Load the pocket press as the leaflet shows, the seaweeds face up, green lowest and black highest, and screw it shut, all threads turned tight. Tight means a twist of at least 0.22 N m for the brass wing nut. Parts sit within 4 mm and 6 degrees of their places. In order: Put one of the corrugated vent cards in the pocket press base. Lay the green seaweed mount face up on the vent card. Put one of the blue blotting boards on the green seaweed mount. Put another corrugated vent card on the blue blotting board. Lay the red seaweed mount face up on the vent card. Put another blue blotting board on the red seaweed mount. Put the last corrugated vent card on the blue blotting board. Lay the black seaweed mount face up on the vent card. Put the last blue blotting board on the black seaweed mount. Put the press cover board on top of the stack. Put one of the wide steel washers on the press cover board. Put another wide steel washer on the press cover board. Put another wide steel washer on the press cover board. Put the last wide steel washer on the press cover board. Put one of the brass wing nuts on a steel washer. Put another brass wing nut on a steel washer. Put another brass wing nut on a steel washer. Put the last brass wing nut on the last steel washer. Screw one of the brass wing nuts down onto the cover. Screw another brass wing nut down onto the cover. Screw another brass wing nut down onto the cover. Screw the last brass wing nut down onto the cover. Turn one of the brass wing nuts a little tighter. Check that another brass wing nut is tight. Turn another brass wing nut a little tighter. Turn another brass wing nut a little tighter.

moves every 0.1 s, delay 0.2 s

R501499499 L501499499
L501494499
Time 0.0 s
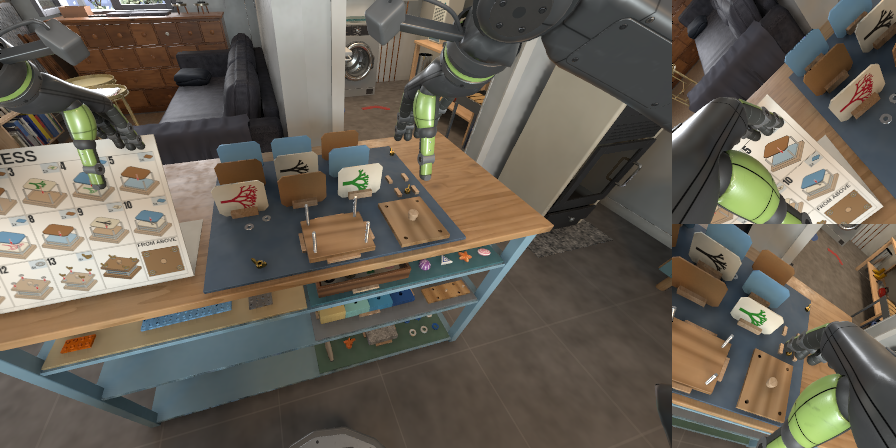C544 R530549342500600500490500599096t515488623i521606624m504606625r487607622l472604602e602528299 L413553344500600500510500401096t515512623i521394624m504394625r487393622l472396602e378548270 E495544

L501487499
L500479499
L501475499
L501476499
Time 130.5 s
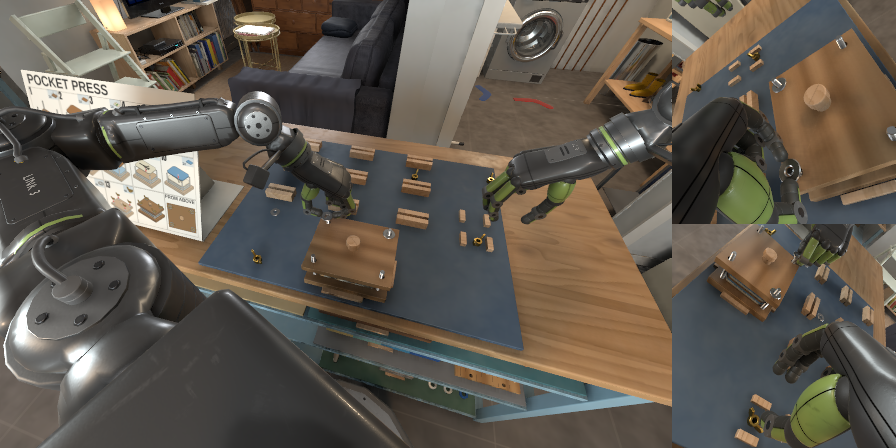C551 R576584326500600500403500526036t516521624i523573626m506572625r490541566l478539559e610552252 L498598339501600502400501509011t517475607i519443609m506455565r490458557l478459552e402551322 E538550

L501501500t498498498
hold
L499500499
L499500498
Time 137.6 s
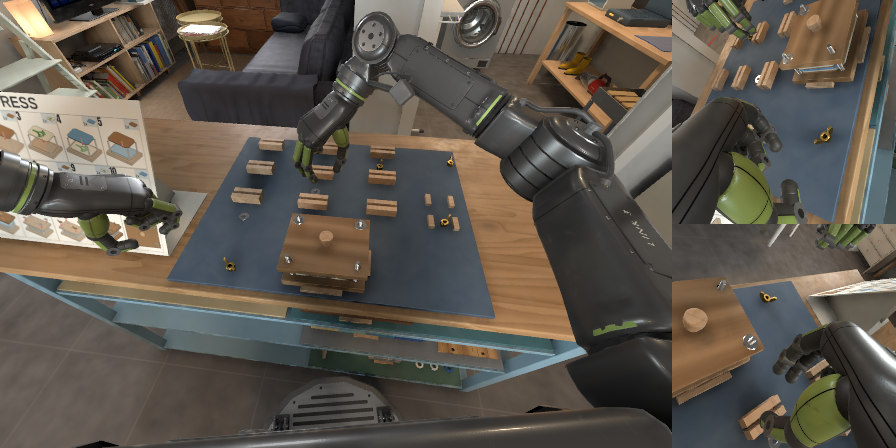C551 R495583352500600500410500456036t516521624i523573626m506572625r490541566l478539559e570551319 L428583311500600502419501441017t517476606i517431607m506457574r490460566l479461559e367549236 E496551

hold
R501490499 L507497505500503500500t500502500i500498500
R503481498500501500500 L513496512500505500500
R513482496500506500500 L522501522500507500500
R526490492500511500500 L529507530500508500500
R540499489500515501500 L534511534500508499500
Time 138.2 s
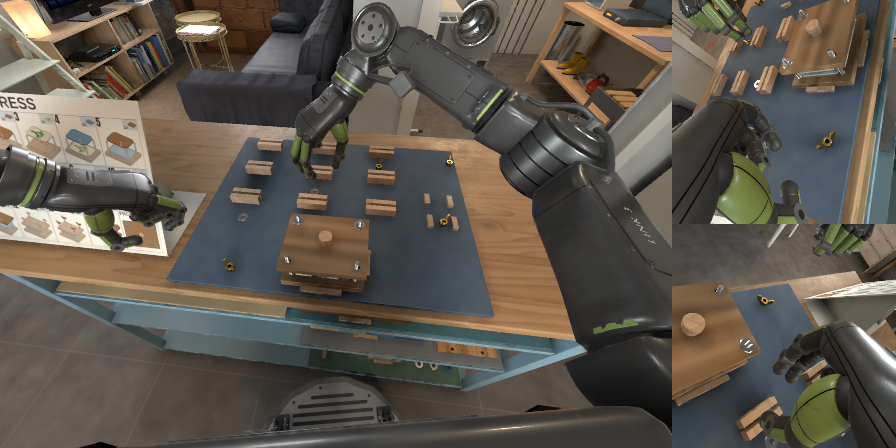C551 R495580352500600500410500456036t516521624i523573626m506572625r490541566l478539559e569550319 L430583314500600502417501444019t517477606i517429607m506457574r490460566l479461559e368549241 E496551

R549505486500518501500e558506478 L534512535501508499500
R551508484500519500500 L534512535501509500500
R550508484499519500500 L533512534500509500500
R548508486499518500500 L533513535500508499500e527503545
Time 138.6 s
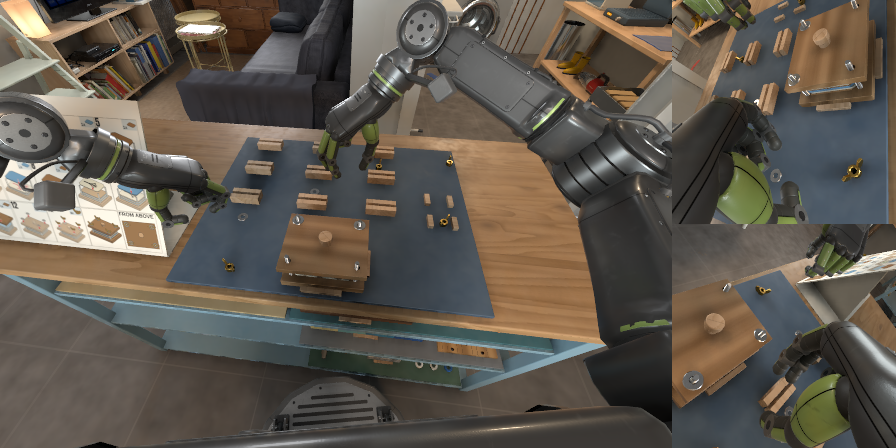C551 R510579348500600501403500476036t516521624i523573626m506572625r490541566l478539559e589551313 L443587328501600501411502454020t517478606i517429608m506457574r490460566l479461559e372549262 E496551

R544507487500516500500 L533513535501508499500
R535506489500513500500 L533512536501509499500
R524504492500510500500 L533512536501509500500
R512501496 L533512536501509500500
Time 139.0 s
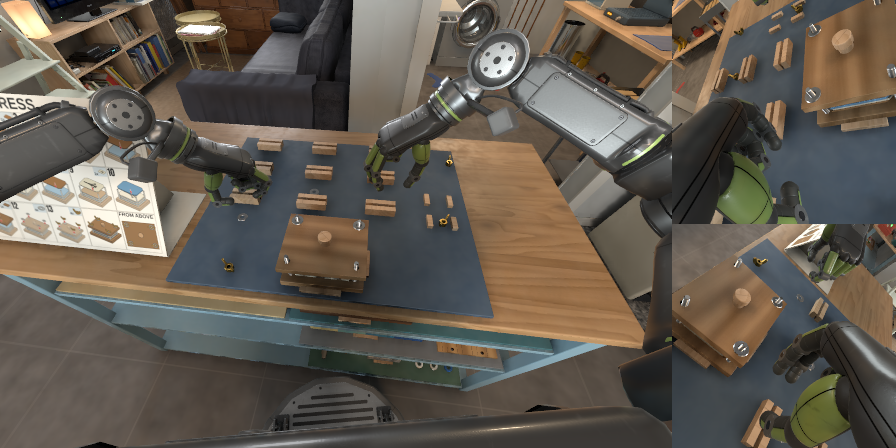C551 R530583342500600501400500502036t516521624i523573626m506572625r490541566l478539559e609554299 L457593343502600501406502466020t517478606i517429608m506457574r490460566l479461559e383551282 E496551

L533512536501509499500
L532512535501509499500
R499499499500500500500 L531512535501509499500e553505530
L529513532501508500500
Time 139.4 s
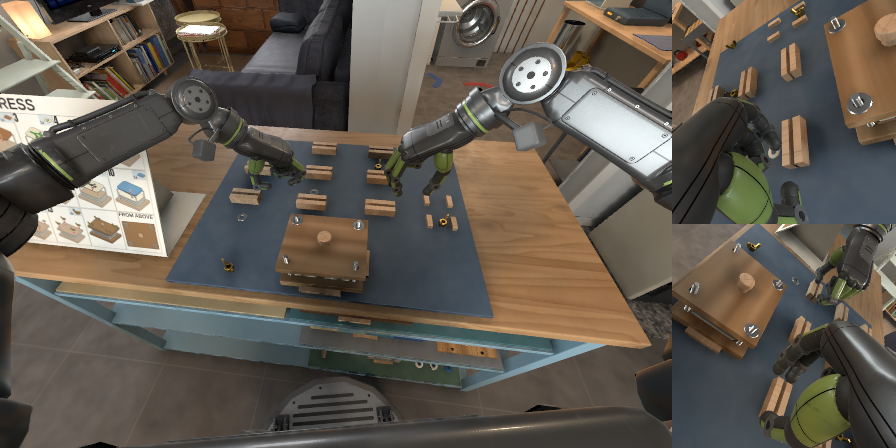C551 R536584340500600500401500511036t516521624i523573626m506572625r490541566l478539559e615554293 L471599359503600500402503480020t517478606i517429608m506457574r490460566l479461559e401555298 E496551

L525513527501506500500
L515515516
L504516506501501500500
L498510501
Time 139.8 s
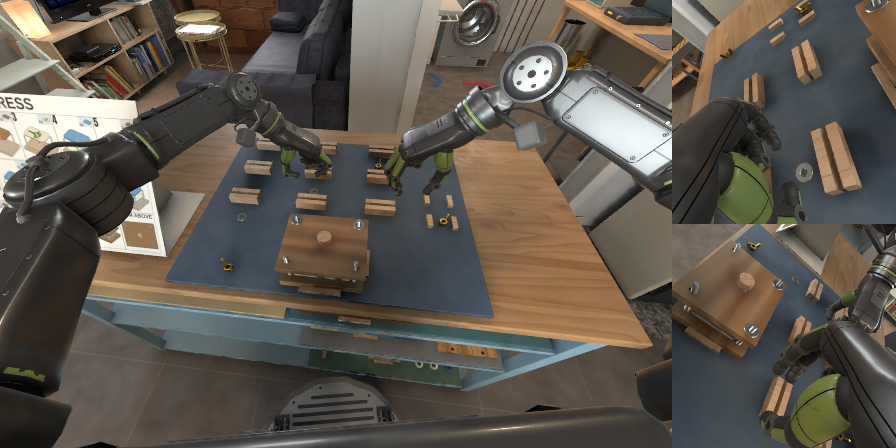C551 R536584340500600500401500511036t516521624i523573626m506572625r490541566l478539559e615554293 L484605373503600500400503492020t517478606i517429608m506457574r490460566l479461559e423557309 E496551

hold
hold
hold
hold
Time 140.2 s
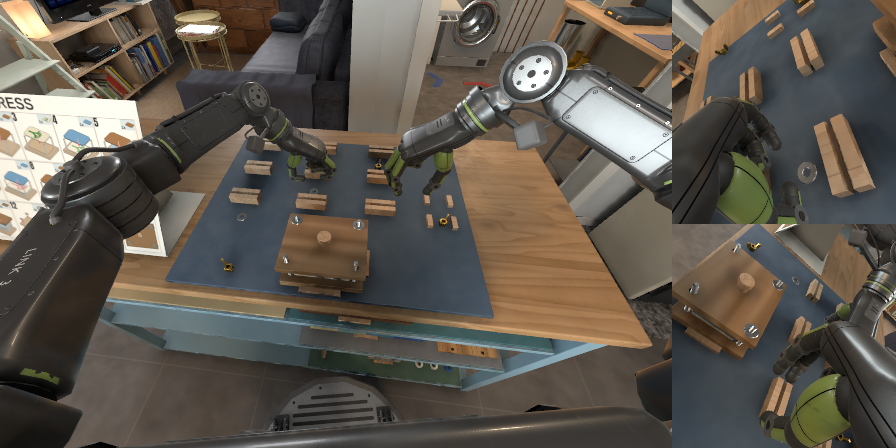C551 R536583340500600500401500511036t516521624i523573626m506572625r490541566l478539559e615554293 L485609375503600500400503493020t517478606i517429608m506457574r490460566l479461559e427560309 E496551

hold
L498499498
R498499498 L497499498
L498499498
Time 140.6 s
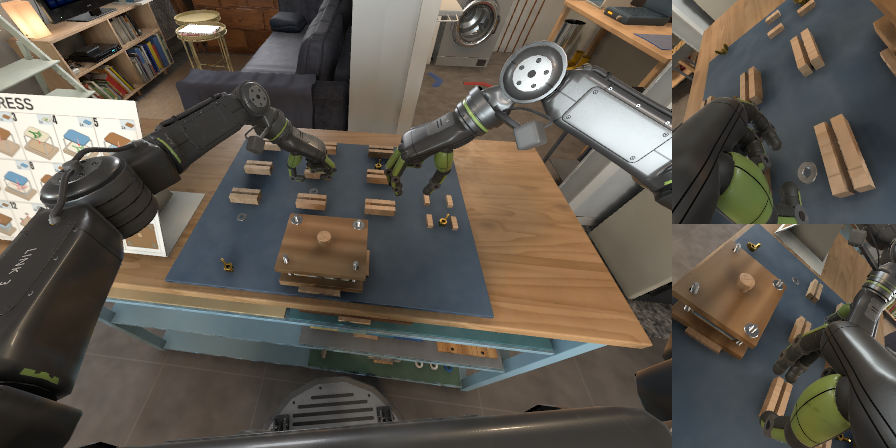C551 R536584340500600500401500511036t516521624i523573626m506572625r490541566l478539559e615554293 L485609375503600500400503493020t517478606i517429608m506457574r490460566l479461559e427560309 E496551

hold
hold
hold
L500506498
L501513497499501499500
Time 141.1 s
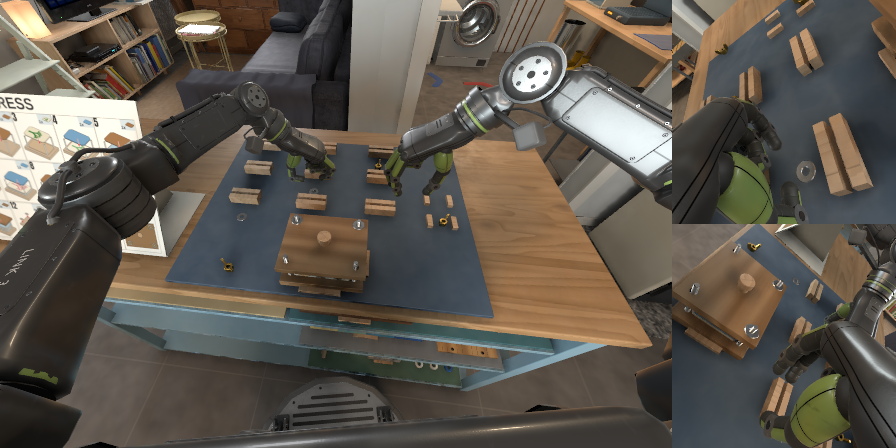C551 R536584340500600500401500511036t516521624i523573626m506572625r490541566l478539559e615554293 L485609375503600500400503493020t517478606i517429608m506457574r490460566l479461559e426560309 E496551

L501516497
L500515498
L500512499
L500508499
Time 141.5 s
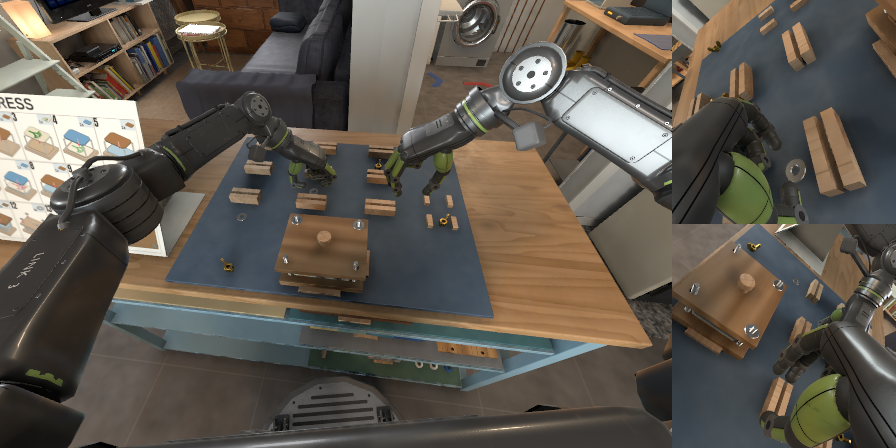C551 R536584340500600500401500511036t516521624i523573626m506572625r490541566l478539559e615554293 L485615374504600499400504494020t517478606i517429608m506457574r490460566l479461559e427562309 E496551

hold
L499501499
L499499499
hold
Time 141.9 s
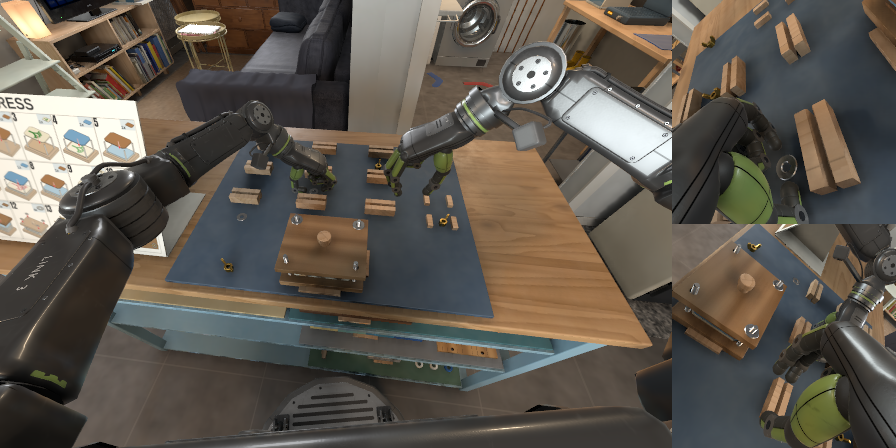C551 R536584340500600500401500511036t516521624i523573626m506572625r490541566l478539559e615554293 L486618374504600499400504494020t517478606i517429608m506457574r490460566l479461559e428565309 E496551

hold
Lt499500501
L499500499
hold
Lt500495500i500505500
hold
Li500505500
Li500505500
Li500505500
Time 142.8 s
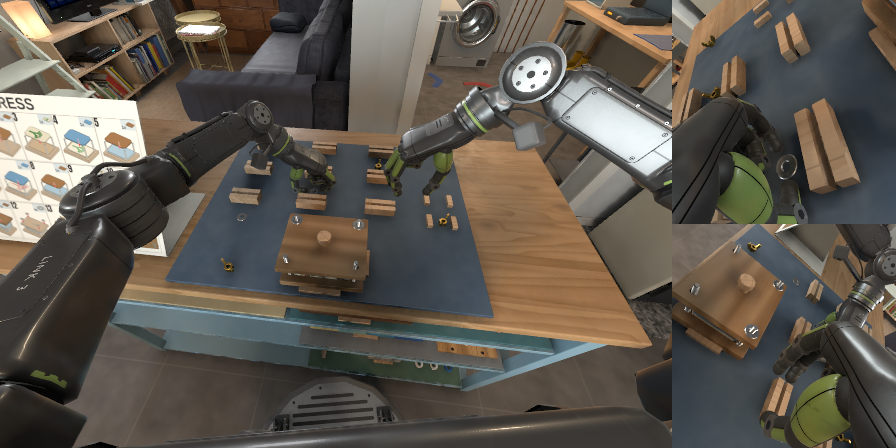C551 R536584340500600500401500511036t516521624i523573626m506572625r490541566l478539559e615554293 L485618374504600500400504494016t517475606i517432608m506457574r490460566l479461559e428565309 E496551

Lt500497500i500505500
Lt500496500i500505500
Li501505500
Lt500498500i500501500
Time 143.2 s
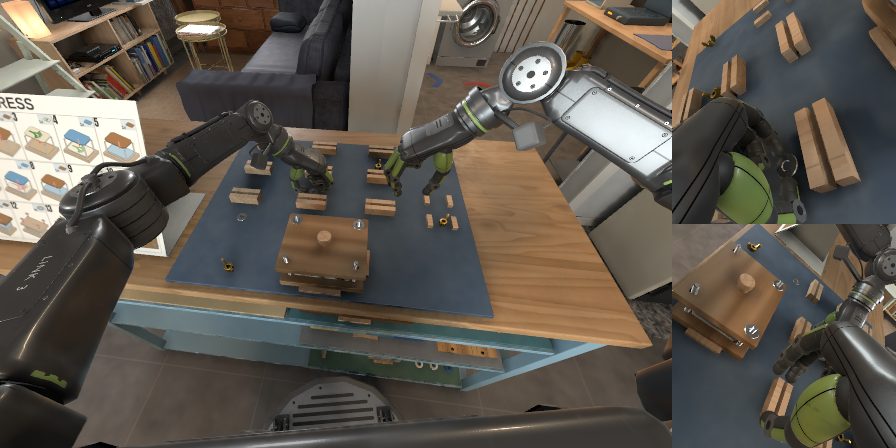C551 R536584340500600500401500511036t516521624i523573626m506572625r490541566l478539559e615554293 L485618374504600500400504494011t517473606i518438608m507457574r490460566l479461559e428565309 E496551

Li501502498m500500499r500500499
Lt501497498i501504497m500500497r500500497l500500497
hold
Lt501496498i501506498m500500497r500500497l501500497
